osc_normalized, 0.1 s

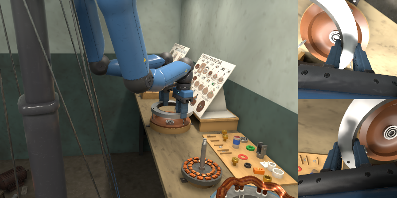R 459 5 110, -1 0 -100, -4 100 0, 29. L 455 176 112, 0 0 -100, -6 100 0, 28. Base. Camera -80 -847 515, 38 87 -32, 92 -40 2

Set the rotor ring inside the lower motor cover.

[0.019, 0.082, 0.011, 0.001, 0.000, -0.046, 1.00, 0.054, 0.083, 0.011, -0.006, -0.002, -0.053, 1.00, 0.000, 0.000, 0.000]
